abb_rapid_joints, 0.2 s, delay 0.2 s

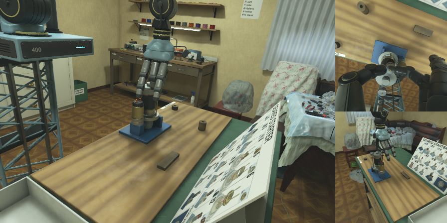R joints -12 28 0 122 0 29 93, 590 111 210, 1 0 -100, 15 -99 0, 17, tips 0 -23 158, 30 105 172, 0 18 159, -30 105 172. Torso joints 629. Base. Camera 913 -564 426, -35 86 -38, 91 41 10
MoveAbsJ [-12.2,28.4,-0.4,122.2,0.2,29.0,93.3], vmax, fine, tool0;
g_MoveTo 17.3;
Set_thumb [0.0,-22.7,157.5];
Set_index [30.3,105.0,171.6];
Set_middle [0.0,17.9,159.3];
Set_ring [-30.3,105.1,171.6];
Set_torso [628.9];
Set_base [0.0,0.0,0.0];

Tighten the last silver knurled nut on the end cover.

MoveAbsJ [-14.4,28.6,-3.0,122.1,2.6,29.0,105.2], vmax, fine, tool0;
g_MoveTo 1.9;
Set_thumb [0.0,-9.4,151.1];
Set_index [30.3,98.3,174.7];
Set_middle [0.0,-2.4,148.5];
Set_ring [-30.3,96.5,175.3];
Set_base [0.2,0.0,0.0];
